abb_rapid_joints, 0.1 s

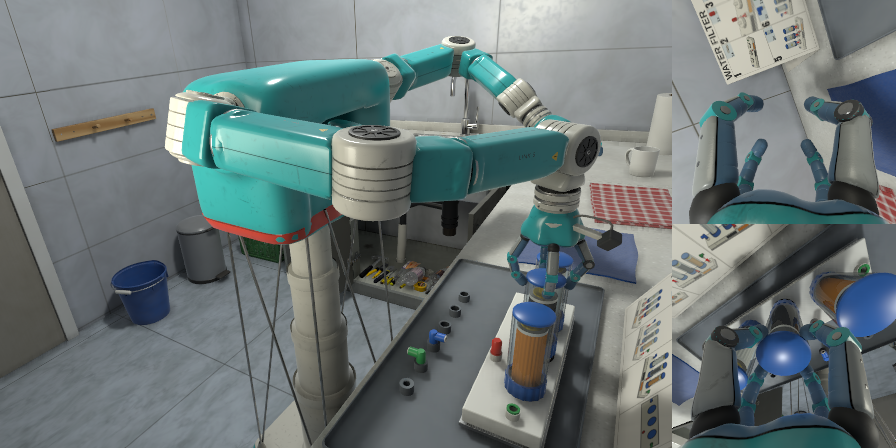R joints 83 24 -74 71 86 -86 -133, 516 -52 183, 1 2 -100, -97 -26 -1, 50, tips 0 -32 123, 31 0 123, 0 32 123, -33 0 123. L joints 53 93 -64 125 -134 26 -89, 501 336 263, 75 -33 -57, -66 -39 -64, 62, tips 0 37 123, 38 0 123, 0 -38 123, -38 0 123. Torso joints 526. Base. Camera 603 -714 566, -54 74 -40, 82 56 -7
T_ROB_R: MoveAbsJ [83.2,24.1,-73.6,70.6,86.0,-85.9,-133.1], vmax, fine, tool0;
T_ROB_R: g_MoveTo 50.4;
T_ROB_R: Set_thumb [0.0,-31.7,122.8];
T_ROB_R: Set_index [31.3,0.0,122.7];
T_ROB_R: Set_middle [0.0,32.1,122.9];
T_ROB_R: Set_ring [-32.5,0.0,123.0];
T_ROB_L: MoveAbsJ [52.5,93.4,-64.4,124.8,-133.9,26.4,-89.3], vmax, fine, tool0;
T_ROB_L: g_MoveTo 61.9;
T_ROB_L: Set_thumb [0.0,37.5,122.6];
T_ROB_L: Set_index [37.9,0.0,123.1];
T_ROB_L: Set_middle [0.0,-37.8,123.2];
T_ROB_L: Set_ring [-38.3,0.0,122.9];
Set_torso [526.5];
Set_base [0.0,0.0,0.0];

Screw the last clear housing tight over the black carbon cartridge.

T_ROB_R: MoveAbsJ [82.7,24.0,-73.0,70.9,85.0,-86.4,-114.4], vmax, fine, tool0;
T_ROB_R: g_MoveTo 35.7;
T_ROB_R: Set_thumb [0.0,-18.3,118.3];
T_ROB_R: Set_index [12.8,0.0,116.0];
T_ROB_R: Set_middle [-2.0,12.1,115.9];
T_ROB_R: Set_ring [-11.4,0.0,115.5];
T_ROB_L: g_MoveTo 61.6;
T_ROB_L: Set_thumb [0.0,37.6,122.7];
T_ROB_L: Set_index [37.6,0.0,123.2];
T_ROB_L: Set_middle [0.0,-37.1,123.2];
T_ROB_L: Set_ring [-37.7,0.0,122.9];
